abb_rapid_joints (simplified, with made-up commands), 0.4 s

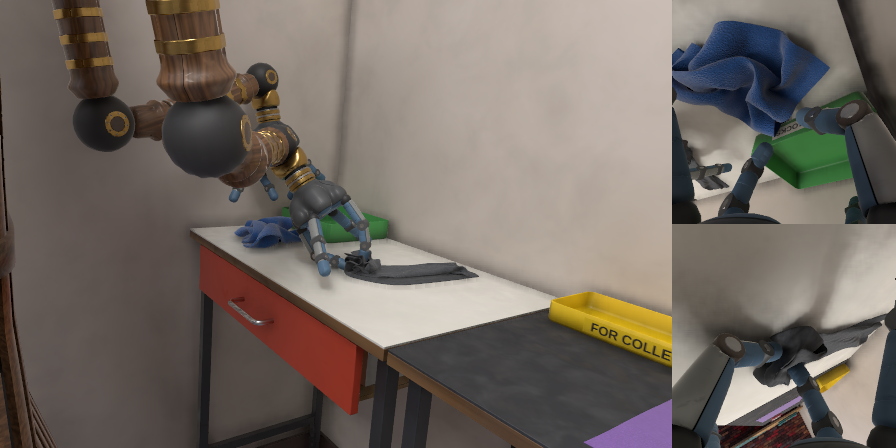R joints -8 11 -41 84 -32 -100 99, 576 -31 823, 38 -52 -76, 46 -61 64, 17, tips 0 -16 176, 145 0 158, 0 20 179, -146 0 158. L joints -5 6 20 108 10 -105 -90, 597 304 906, 17 -17 -97, -18 96 -20, 47, tips 0 33 179, 146 0 158, 0 -33 179, -145 0 159. Torso joints 522. Base. Camera -59 -829 1096, 58 79 -19, 81 -58 8
T_ROB_R: MoveAbsJ [-8.3,11.2,-41.4,83.7,-32.3,-99.8,98.5], v10, fine, tool0;
T_ROB_R: g_MoveTo 17.2;
T_ROB_R: Set_thumb [0.0,-16.4,176.3];
T_ROB_R: Set_index [145.4,0.0,158.2];
T_ROB_R: Set_middle [-0.1,20.3,179.2];
T_ROB_R: Set_ring [-145.9,0.0,157.5];
T_ROB_L: MoveAbsJ [-5.4,5.5,20.0,108.0,10.5,-105.5,-90.0], v10, fine, tool0;
T_ROB_L: g_MoveTo 46.5;
T_ROB_L: Set_thumb [0.0,32.9,178.8];
T_ROB_L: Set_index [145.9,0.0,157.5];
T_ROB_L: Set_middle [0.0,-33.2,178.7];
T_ROB_L: Set_ring [-144.9,0.0,158.7];
Set_torso [521.6];
Set_base [0.0,0.0,0.0];

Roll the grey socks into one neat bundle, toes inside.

T_ROB_R: MoveAbsJ [-7.9,11.0,-41.2,83.2,-32.5,-99.0,98.5], v20, fine, tool0;
T_ROB_R: g_MoveTo 5.6;
T_ROB_R: Set_thumb [0.0,-13.0,178.4];
T_ROB_R: Set_index [145.8,0.0,156.9];
T_ROB_R: Set_middle [-0.1,10.5,178.6];
T_ROB_R: Set_ring [-146.3,0.0,157.3];
T_ROB_L: g_MoveTo 46.4;
T_ROB_L: Set_index [146.3,0.0,157.2];
T_ROB_L: Set_middle [0.2,-32.9,178.5];
T_ROB_L: Set_ring [-146.2,0.0,157.8];
Set_base [0.2,0.0,0.0];
